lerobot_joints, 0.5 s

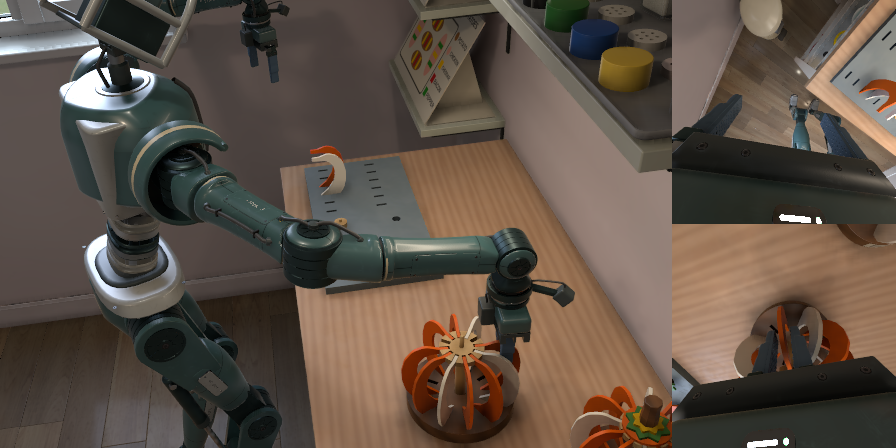R joints 86 78 -94 56 -86 83 5, 401 -662 977, 0 0 -100, -46 -89 0, 19. L joints 107 64 -97 99 -81 98 -145, 453 344 1106, 0 0 -100, 0 -100 0, 110. Torso joints 452. Base. Camera -226 -1319 1902, 37 72 -59, 86 -50 -7
{"right_j1.pos": 86.4, "right_j2.pos": 78.2, "right_j3.pos": -94.4, "right_j4.pos": 55.6, "right_j5.pos": -85.9, "right_j6.pos": 82.8, "right_j7.pos": 4.7, "right_grip.pos": 17, "left_j1.pos": 107.4, "left_j2.pos": 63.8, "left_j3.pos": -96.7, "left_j4.pos": 98.8, "left_j5.pos": -81.1, "left_j6.pos": 97.6, "left_j7.pos": -144.8, "left_grip.pos": 100, "t1.pos": 451.7, "forward.pos": 0.0, "left.pos": 0.0, "turn_left.pos": 0.0}

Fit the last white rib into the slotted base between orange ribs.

{"right_j1.pos": 88.4, "right_j2.pos": 78.6, "right_j3.pos": -93.4, "right_j4.pos": 56.2, "right_j5.pos": -87.3, "right_j6.pos": 85.5, "right_j7.pos": 5.0, "right_grip.pos": 18, "left_j1.pos": 107.5, "left_j2.pos": 63.8, "left_j3.pos": -96.7, "left_j4.pos": 98.8, "left_j5.pos": -81.1, "left_j6.pos": 97.6, "left_j7.pos": -144.8, "left_grip.pos": 100, "t1.pos": 451.8, "forward.pos": 0.0, "left.pos": 0.0, "turn_left.pos": 0.0}
